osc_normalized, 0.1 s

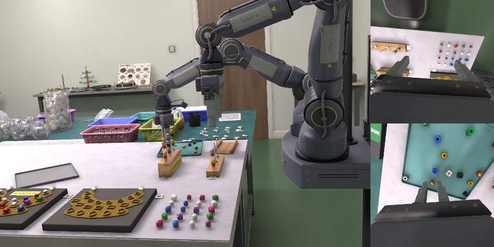R 639 -141 891, 0 0 -100, -51 86 0, 22. L 363 330 1079, 0 0 -100, 0 100 0, 110. Base. Camera 208 1390 1297, 22 -95 -21, -98 -20 -8

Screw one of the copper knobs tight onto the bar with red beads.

[0.001, -0.001, -0.027, 0.000, 0.000, 0.000, 0.59, 0.000, 0.000, 0.000, 0.000, 0.000, 0.000, -1.00, 0.000, 0.000, 0.000]
